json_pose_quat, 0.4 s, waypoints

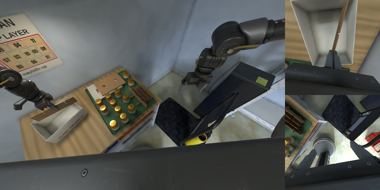R 440 -310 291, 0 0 -100, 0 -100 0, 110. L 460 550 164, 1 0 -100, 83 56 0, 2. Base. Head -5 55. Camera 122 -5 727, 57 -5 -82, -8 -100 0
{"right": {"position": [0.440, -0.310, 0.291], "rotation": [0.002, -1.000, 0.000, -0.002], "gripper": 0.110}, "left": {"position": [0.460, 0.550, 0.164], "rotation": [0.003, 0.470, 0.883, -0.001], "gripper": 0.002}, "base": [0.000, 0.000, 0.000], "head": [-0.081, 0.959]}

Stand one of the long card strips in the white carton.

{"right": {"position": [0.440, -0.310, 0.290]}, "left": {"position": [0.451, 0.589, 0.163], "rotation": [0.003, 0.415, 0.910, 0.000], "gripper": 0.000}}
